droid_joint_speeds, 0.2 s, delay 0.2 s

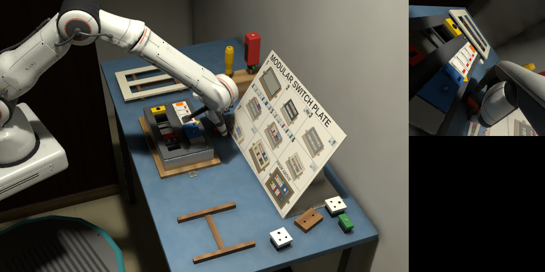R joints 35 43 88 33 69 -162, 660 -226 31, 29 -5 -96, 33 94 5, 32, tips 21 30 177, 21 104 178, 9 62 105, -14 57 94, -31 55 85. Torso joints 496. Base. Camera -160 -1231 1155, 45 59 -67, 79 -61 -1

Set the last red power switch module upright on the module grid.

[-0.01, 0.03, -0.01, 0.02, -0.02, -0.01, 0.77, 0.000, 0.000, 0.000, 0.000, 0.000, 0.000, 0.000, 0.000, 0.000, 0.000, 0.000, 0.000, 0.000, 0.000, 0.000, 0.000, 0.000, 0.000, 0.00]
